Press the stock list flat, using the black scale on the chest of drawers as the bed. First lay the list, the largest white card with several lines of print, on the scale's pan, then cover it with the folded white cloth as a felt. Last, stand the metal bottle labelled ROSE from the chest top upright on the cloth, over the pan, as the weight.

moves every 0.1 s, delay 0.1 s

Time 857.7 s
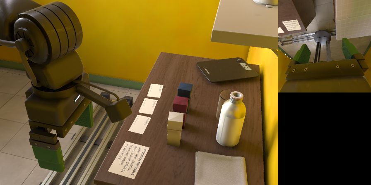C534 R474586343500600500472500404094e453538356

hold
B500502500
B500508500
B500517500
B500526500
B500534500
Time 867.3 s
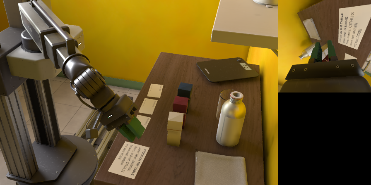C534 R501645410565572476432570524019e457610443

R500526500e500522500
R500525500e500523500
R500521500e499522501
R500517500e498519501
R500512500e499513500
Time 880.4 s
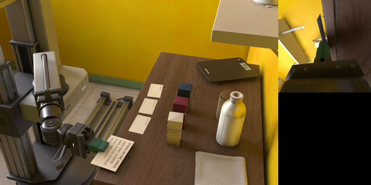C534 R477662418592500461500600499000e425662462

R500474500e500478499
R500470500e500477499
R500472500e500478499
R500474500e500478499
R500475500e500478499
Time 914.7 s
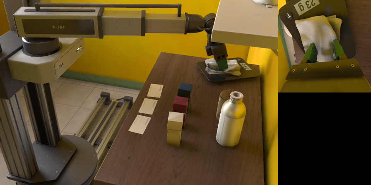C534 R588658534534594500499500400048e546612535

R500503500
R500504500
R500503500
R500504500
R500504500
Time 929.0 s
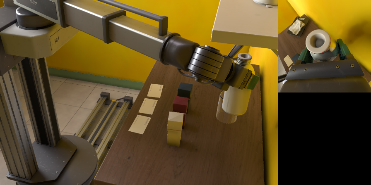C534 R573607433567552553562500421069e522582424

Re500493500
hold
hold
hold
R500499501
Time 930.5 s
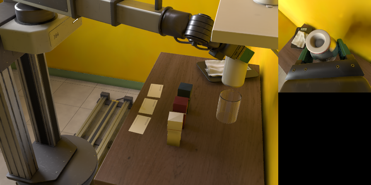C534 R580605468577553535542500409069e521580464

R508500544500508500500
R508500543500508500500
R508499544501509500500
R507499543501509500500
R507499543500508500500
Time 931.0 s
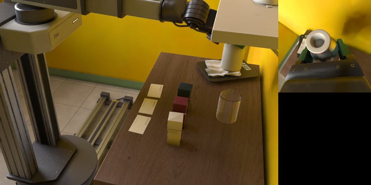C534 R584605491582553522526500404069e521580490

R508500543500508500500
R508499544500508500500
R508499543500508499500
R507499543500508500500
R507500543500508500500
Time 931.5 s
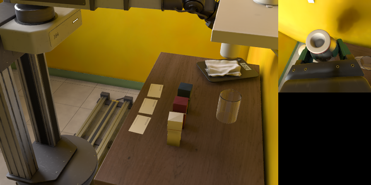C534 R589605514584553509511500401069e523580514

R508500544500508500500
R508499542500508500500
R506499533501506500500
R503499523501504499500
R501499512
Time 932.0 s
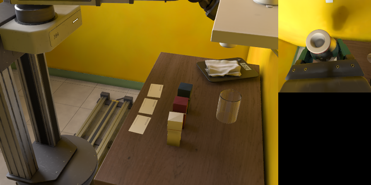C534 R592605533585553499499500400069e525580535

R500500504
hold
hold
hold
R499504500e500505500
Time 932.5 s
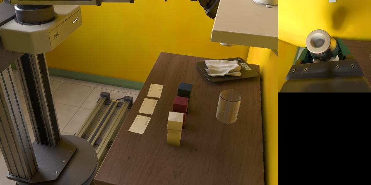C534 R592605534585553499498500400069e526580535

R500511500e500512500
R500518500e500519500
R500524500e501521500
R499528500e502522500
R499528500e501523500
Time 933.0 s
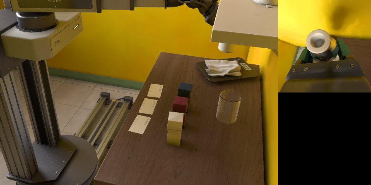C534 R592615534584554499498500400069e526589535

R499526500e501523500
R500525500e500522500
R500526500e501523500
R500526500e500522500
R499525500e500522500
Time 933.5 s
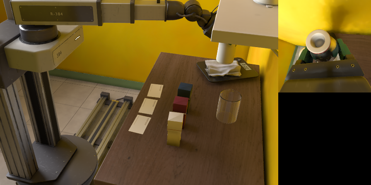C534 R592628534584554499498500400069e526602535

R499522500e499522500
R499516500e498520500
R499508500e499510500
R499502500500500500500
hold
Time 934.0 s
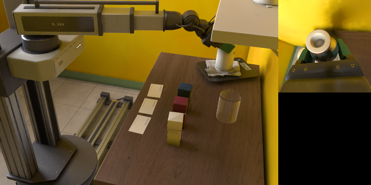C534 R592634534585552499498500400069e525609535

hold
hold
hold
R500499500500500500500
hold
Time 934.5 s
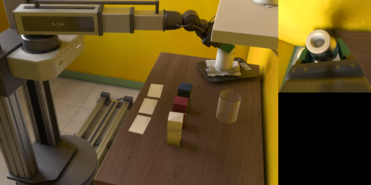C534 R592634534585552499498500400069e525609535

hold
hold
R500499500
hold
hold
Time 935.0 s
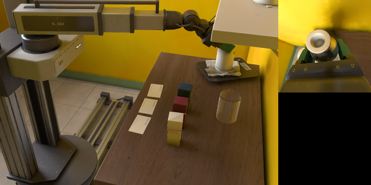C534 R592634534585552499498500400069e525609536

hold
hold
R500500500500500500525
hold
hold
hold
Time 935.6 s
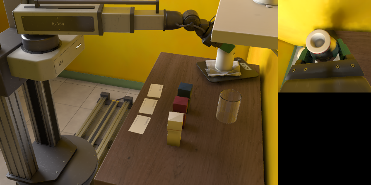C534 R592634534585553499498500400069e525609535

hold
hold
hold
hold
R496500500
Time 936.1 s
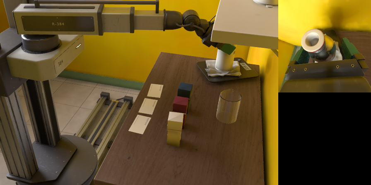C534 R592634534585552499498500400094e525609536

R490501500
R483501500
R478501501
R472500501
R465500501
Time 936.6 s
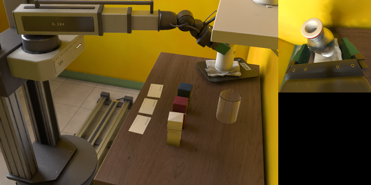C534 R584635534585552499498500400094e515609536

R461500501500500501500
R459500501
R461500501
R468500501
R480500500
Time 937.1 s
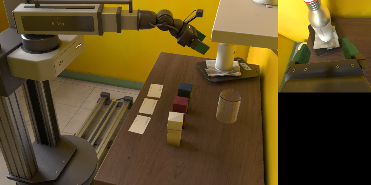C534 R563634535585553499498500400094e495609536

R491501500
hold
hold
hold
hold
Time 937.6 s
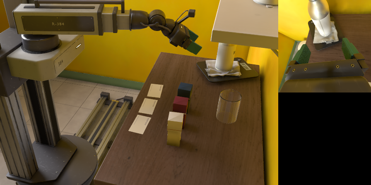C534 R560635535585553499498500400094e493609536

hold
hold
hold
hold
hold
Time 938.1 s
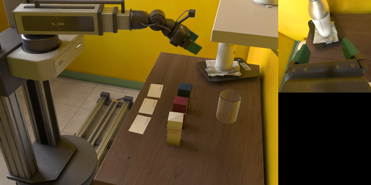C534 R560635535585553499498500400094e493609536

hold
hold
hold
hold
hold
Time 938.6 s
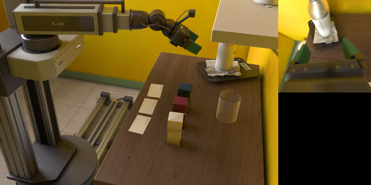C534 R560635535585553499498500400094e493609536

done
